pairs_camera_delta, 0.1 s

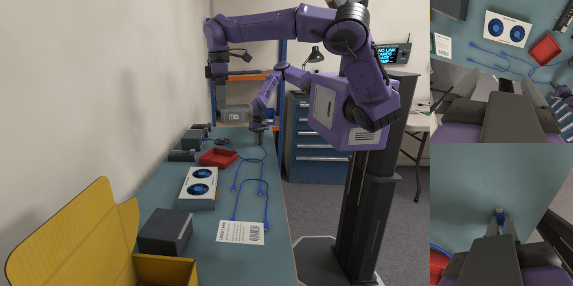R 237 -3 1305, 6 93 37, 96 -15 24, 16. L 22 -134 784, 6 93 37, 3 -37 93, 94. Base. Camera 507, -6 -93 -37

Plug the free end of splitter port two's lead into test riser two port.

R: position x=-1 y=-8 z=-3 rotation rx=+0.0 ry=-0.5 rz=-0.2 grip=-16 | L: position x=+0 y=+0 z=+0 | base forward=+0 left=+0 turn_left=+0.0
